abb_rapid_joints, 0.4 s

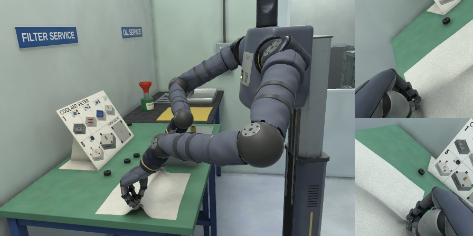R joints 63 15 -101 103 24 -93 111, 462 -2 892, 2 0 -100, 96 -27 2, 0, tips 14 37 125, 21 51 126, 5 50 125, -12 47 122, -27 49 109. L joints 45 55 -72 106 34 -49 46, 526 223 893, 1 0 -100, -96 27 -1, 0, tips 15 -44 123, 21 -52 126, 4 -45 124, -13 -47 122, -28 -49 109. Torso joints 799. Base. Camera 397 1051 1396, -2 -96 -28, -100 4 -6
T_ROB_R: MoveAbsJ [62.8,15.1,-100.8,103.5,24.2,-93.4,111.3], vmax, fine, tool0;
T_ROB_R: g_MoveTo 0.0;
T_ROB_R: Set_thumb [14.0,37.3,124.7];
T_ROB_R: Set_index [20.6,50.7,125.7];
T_ROB_R: Set_middle [4.7,50.4,125.1];
T_ROB_R: Set_ring [-12.3,46.6,121.8];
T_ROB_R: Set_little [-27.2,49.2,109.3];
T_ROB_L: MoveAbsJ [45.0,55.1,-71.6,106.0,33.8,-49.1,46.3], vmax, fine, tool0;
T_ROB_L: g_MoveTo 0.0;
T_ROB_L: Set_thumb [14.8,-44.4,123.1];
T_ROB_L: Set_index [20.7,-51.9,125.9];
T_ROB_L: Set_middle [3.7,-44.6,124.3];
T_ROB_L: Set_ring [-12.5,-47.2,122.0];
T_ROB_L: Set_little [-27.6,-48.7,109.4];
Set_torso [799.3];
Set_base [0.0,0.0,0.0];

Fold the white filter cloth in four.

T_ROB_R: MoveAbsJ [72.4,12.2,-108.6,107.2,33.4,-94.1,121.2], vmax, fine, tool0;
T_ROB_R: Set_thumb [16.6,56.2,117.5];
T_ROB_R: Set_index [19.6,38.1,120.5];
T_ROB_R: Set_middle [4.7,45.8,122.7];
T_ROB_R: Set_ring [-12.2,46.5,121.8];
T_ROB_R: Set_little [-27.1,50.0,109.2];
T_ROB_L: MoveAbsJ [46.0,57.9,-71.2,110.0,36.1,-50.2,45.0], vmax, fine, tool0;
T_ROB_L: Set_thumb [17.5,-58.4,117.4];
T_ROB_L: Set_index [20.0,-41.5,122.0];
T_ROB_L: Set_middle [4.2,-41.8,122.7];
T_ROB_L: Set_ring [-12.5,-47.5,121.9];
T_ROB_L: Set_little [-27.8,-48.9,109.3];
Set_torso [800.3];
Set_base [-0.1,0.0,0.0];
